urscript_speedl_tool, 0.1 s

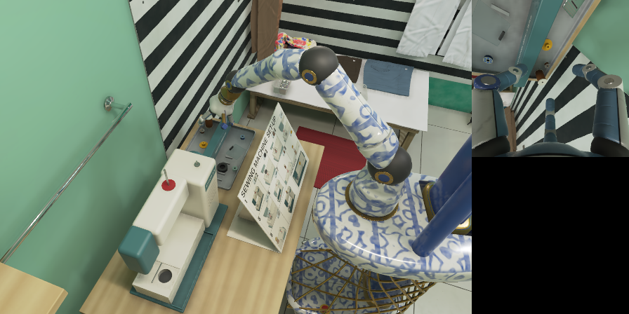R -94 942 967, -37 90 24, -84 -44 33, 80, tips 0 -49 147, 41 24 147, -41 23 147. Base. Camera 1102, 0 77 64, 100 1 0

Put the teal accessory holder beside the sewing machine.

speedl(in_tool([0.008, -0.049, 0.116, 0.49, 0.25, -0.12]), a=5)
rq_move(161)
set_thumb([0.000, 0.151, -0.010])
set_index([-0.152, -0.087, -0.040])
set_middle([0.149, -0.087, -0.030])
set_base([0.000, 0.000, 0.00])
